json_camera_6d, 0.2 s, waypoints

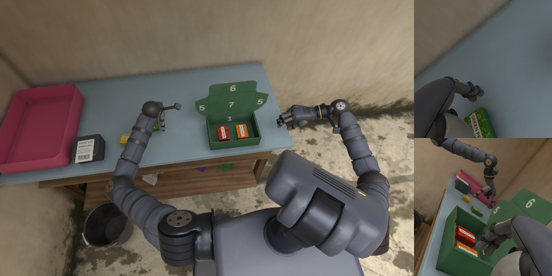R 350 -54 1003, -48 44 76, -88 -30 -38, 41, tips 15 19 125, 23 75 126, 6 75 126, -9 40 66, -21 39 59. L -217 -93 1084, 2 53 85, 21 83 -52, 96, tips 15 12 123, 24 -106 124, 6 -106 126, -10 -40 66, -21 -39 59. Base. Camera 972, -2 -52 -85
{"right": {"position": [0.350, -0.054, 1.003], "rotation": [-0.061, 0.850, -0.523, -0.877, -0.296, -0.378], "gripper": 0.041, "thumb": [0.015, 0.019, 0.125], "index": [0.023, 0.075, 0.126], "middle": [0.006, 0.075, 0.126], "ring": [-0.009, 0.040, 0.066], "little": [-0.021, 0.039, 0.059]}, "left": {"position": [-0.217, -0.093, 1.084], "rotation": [0.977, -0.189, 0.094, 0.210, 0.827, -0.521], "gripper": 0.096, "thumb": [0.015, 0.012, 0.123], "index": [0.024, -0.106, 0.124], "middle": [0.006, -0.106, 0.126], "ring": [-0.010, -0.040, 0.066], "little": [-0.021, -0.039, 0.059]}, "base": [0.000, 0.000, 0.000]}

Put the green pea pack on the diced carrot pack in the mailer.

{"right": {"position": [0.350, -0.054, 1.003], "rotation": [-0.060, 0.850, -0.524, -0.877, -0.296, -0.379], "gripper": 0.041, "thumb": [0.015, 0.019, 0.125], "index": [0.023, 0.075, 0.126], "middle": [0.006, 0.075, 0.126], "ring": [-0.009, 0.040, 0.066], "little": [-0.021, 0.039, 0.059]}, "left": {"position": [-0.251, -0.100, 1.102], "rotation": [0.976, -0.198, 0.096, 0.219, 0.830, -0.514], "gripper": 0.096, "thumb": [0.015, 0.012, 0.123], "index": [0.024, -0.106, 0.124], "middle": [0.006, -0.107, 0.126], "ring": [-0.010, -0.040, 0.066], "little": [-0.021, -0.039, 0.059]}, "base": [0.000, 0.000, 0.000]}
